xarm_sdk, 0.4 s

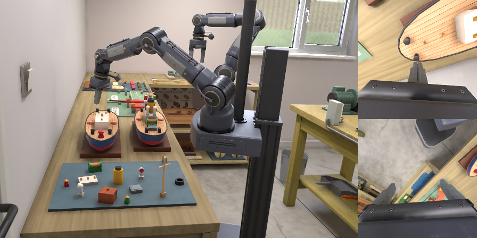R 228 -422 324, 0 1 -100, 43 90 1, 110. L 650 12 143, 18 -4 -98, 17 99 0, 0. Base. Camera 4 1571 563, 15 -95 -28, -98 -17 6
right.set_servo_cartesian([227.8, -421.7, 324.5, 179.6, -0.1, 154.7])
right.set_gripper_position(850)
left.set_servo_cartesian([649.8, 12.0, 143.3, -179.7, 10.7, 170.1])
left.set_gripper_position(0)
base.move(0.0, 0.0, 0.0)

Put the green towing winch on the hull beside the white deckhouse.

right.set_servo_cartesian([227.5, -421.3, 324.4, 179.7, 0.0, 154.7])
left.set_servo_cartesian([617.2, 94.6, 169.6, -179.6, 9.0, 163.8])
left.set_gripper_position(418)
base.move(0.3, 0.0, 0.0)
